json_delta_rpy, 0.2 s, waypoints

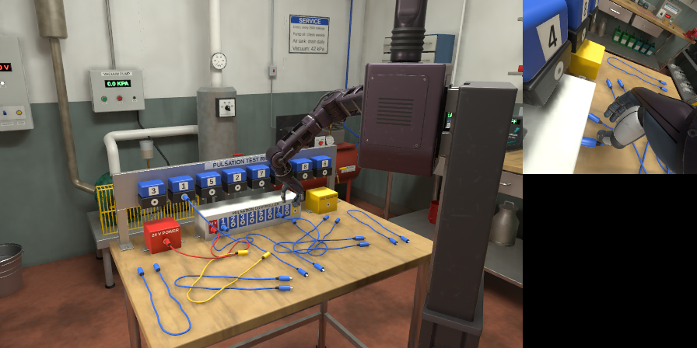R 464 -326 922, 30 -6 -95, -74 -64 -20, 23, tips 13 21 104, 17 57 105, 3 57 105, -11 57 102, -24 59 92. Base. Camera -100 861 1414, 48 -83 -28, -87 -50 0

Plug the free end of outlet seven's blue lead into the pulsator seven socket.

{"arm": {"position": {"x": 11.9, "y": -1.7, "z": 3.3}, "grip": 0.29, "thumb": {"thumb_x": 0.2, "thumb_y": 0.1, "thumb_z": 0.0}, "index": {"index_x": 0.0, "index_y": 0.1, "index_z": 0.0}, "middle": {"middle_x": 0.3, "middle_y": 0.6, "middle_z": 0.8}, "ring": {"ring_x": 0.0, "ring_y": 0.1, "ring_z": 0.0}, "little": {"little_x": 0.1, "little_y": 0.1, "little_z": 0.0}}, "base": {"forward": -0.2, "left": 0.2, "turn_left": 0.0}}
